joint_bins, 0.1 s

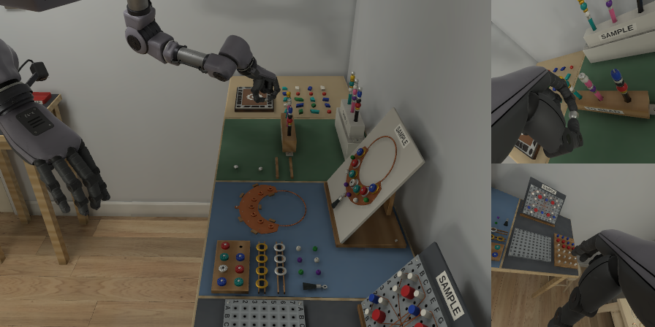R joints -17 71 133 38 -62 46, 430 -399 373, 0 0 -100, 100 0 0, 96, tips 15 -12 123, 26 105 124, 5 106 125, -16 106 122, -40 102 103. L joints -18 14 104 -24 -75 78, 337 439 143, 2 2 -100, -38 -93 -3, 2, tips 15 -33 108, 22 -57 110, 5 -44 67, -12 -41 59, -27 -39 54. Torso joints 783. Base. Camera 942 -742 777, -42 72 -55, 87 49 -1

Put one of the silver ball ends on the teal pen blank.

129 127 128 128 127 127 255 128 128 128 128 128 128 128 128 128 128 128 128 128 128 128 133 137 124 136 120 139 0 128 128 128 128 128 128 128 128 128 128 128 128 128 128 128 128 128 128 128
